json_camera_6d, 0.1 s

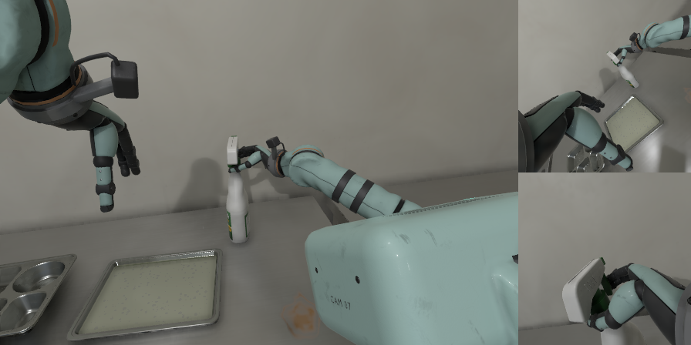R -65 -27 729, -94 27 19, 2 -51 86, 50, tips 8 8 104, 17 73 105, 3 68 105. L -169 13 351, 7 92 39, 14 38 -91, 81, tips 13 10 103, 18 -89 104, 3 -90 105. Camera 1373, -7 -92 -39
{"right": {"position": [-0.065, -0.027, 0.729], "rotation": [-0.326, -0.816, -0.477, 0.023, -0.511, 0.859], "gripper": 0.050, "thumb": [0.008, 0.008, 0.104], "index": [0.017, 0.073, 0.105], "middle": [0.003, 0.068, 0.105]}, "left": {"position": [-0.169, 0.013, 0.351], "rotation": [0.988, -0.117, 0.099, 0.137, 0.380, -0.915], "gripper": 0.081, "thumb": [0.013, 0.010, 0.103], "index": [0.018, -0.089, 0.104], "middle": [0.003, -0.090, 0.105]}}

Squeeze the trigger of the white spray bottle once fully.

{"right": {"position": [-0.065, -0.029, 0.730], "rotation": [-0.328, -0.816, -0.476, 0.023, -0.511, 0.859], "gripper": 0.040, "thumb": [0.010, 0.011, 0.104], "index": [0.017, 0.074, 0.105], "middle": [0.004, 0.067, 0.104]}, "left": {"position": [-0.168, 0.013, 0.350], "rotation": [0.988, -0.116, 0.100, 0.137, 0.381, -0.914], "gripper": 0.081, "thumb": [0.013, 0.010, 0.103], "index": [0.018, -0.089, 0.104], "middle": [0.003, -0.090, 0.105]}}
